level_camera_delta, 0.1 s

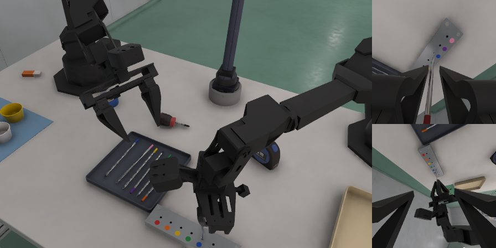R -83 425 470, 46 71 -53, 77 -2 64, 66. L 32 543 351, -19 98 1, 6 2 -100, 18. Camera 637, 0 66 75, 100 0 0

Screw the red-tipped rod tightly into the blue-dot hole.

R500500500500500500499 L499500501500454499500
